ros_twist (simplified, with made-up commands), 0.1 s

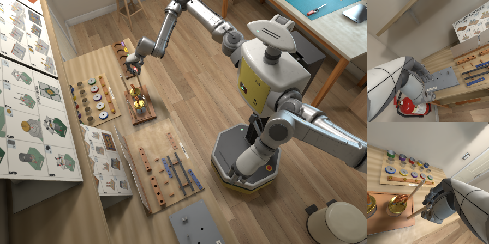R 582 -499 1035, -2 0 -100, 78 -63 -1, 15, tips 16 34 134, 26 64 135, 6 65 135, -11 46 62. L 426 360 1255, 0 0 -100, -96 -26 0, 35, tips 14 -25 134, 26 -77 136, 7 -77 135, -11 -43 71. Base. Camera 660 554 2061, -15 -50 -85, -90 42 -8

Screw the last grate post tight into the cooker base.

right_twist: {linear: {x: 0.000, y: 0.000, z: 0.000}, angular: {x: 0.00, y: 0.03, z: 1.87}}
right_gripper: {position: 0.018}
right_thumb: {thumb_x: 0.007, thumb_y: 0.012, thumb_z: 0.001}
right_index: {index_x: 0.000, index_y: 0.000, index_z: 0.000}
right_middle: {middle_x: 0.000, middle_y: 0.000, middle_z: 0.000}
right_ring: {ring_x: 0.000, ring_y: -0.007, ring_z: 0.018}
left_twist: {linear: {x: 0.000, y: 0.000, z: 0.000}, angular: {x: 0.00, y: 0.00, z: 0.00}}
left_gripper: {position: 0.035}
left_thumb: {thumb_x: 0.000, thumb_y: 0.000, thumb_z: 0.000}
left_index: {index_x: 0.000, index_y: 0.000, index_z: 0.000}
left_middle: {middle_x: 0.000, middle_y: 0.000, middle_z: 0.000}
left_ring: {ring_x: 0.000, ring_y: 0.000, ring_z: 0.000}
cmd_vel: {linear: {x: 0.000, y: 0.000}, angular: {z: 0.00}}
